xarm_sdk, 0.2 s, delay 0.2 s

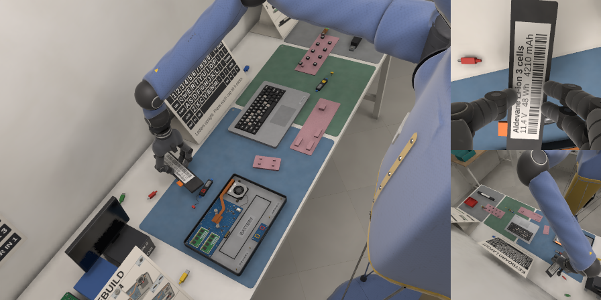R 850 -126 101, 2 0 -100, -46 -89 -1, 32, tips 0 -22 177, 15 32 178, -15 32 178. Base. Camera 208 581 1239, 33 -55 -77, -92 -35 -14
arm.set_servo_cartesian([849.9, -126.3, 101.5, -179.4, -0.7, -27.5])
arm.set_gripper_position(178)
arm.move_thumb(0.0, -22.4, 176.6)
arm.move_index(15.2, 32.0, 178.1)
arm.move_middle(-15.2, 31.9, 177.9)
base.move(0.0, 0.0, 0.0)

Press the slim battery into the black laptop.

arm.set_servo_cartesian([735.2, -81.8, 101.5, -179.8, -0.5, -56.3])
arm.set_gripper_position(95)
arm.move_thumb(0.0, 2.7, 165.2)
arm.move_index(15.2, 13.0, 171.9)
arm.move_middle(-15.2, 12.8, 172.2)
base.move(0.1, 0.0, 0.0)
